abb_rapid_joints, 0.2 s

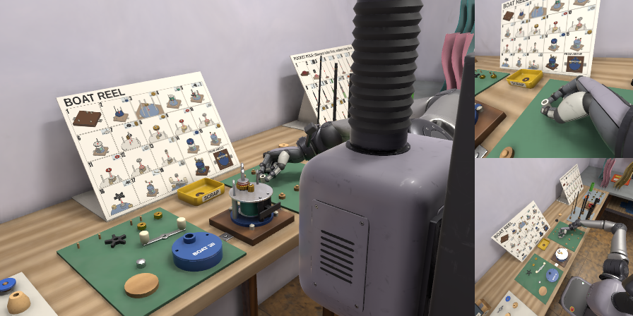R joints 130 84 30 92 -15 -41 -23, 487 -281 24, -3 83 -56, 100 4 0, 3, tips 14 28 104, 14 49 106, 5 38 52, -9 36 47. Torso joints 597. Base. Camera -158 409 429, 69 -64 -35, -69 -72 -5
MoveAbsJ [129.6,83.9,30.4,92.5,-14.6,-40.8,-22.8], vmax, fine, tool0;
g_MoveTo 3.2;
Set_thumb [13.8,27.7,104.4];
Set_index [13.7,48.9,105.7];
Set_middle [5.4,38.1,52.4];
Set_ring [-8.6,35.9,47.1];
Set_torso [596.7];
Set_base [0.0,0.0,0.0];

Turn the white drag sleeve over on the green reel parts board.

MoveAbsJ [127.6,82.7,30.9,91.3,-11.1,-41.6,-25.3], vmax, fine, tool0;
g_MoveTo 0.0;
Set_thumb [14.8,37.7,101.4];
Set_index [15.0,39.4,102.6];
Set_middle [5.4,38.1,52.2];
Set_ring [-8.6,35.9,47.0];
Set_base [0.0,-0.1,0.0];
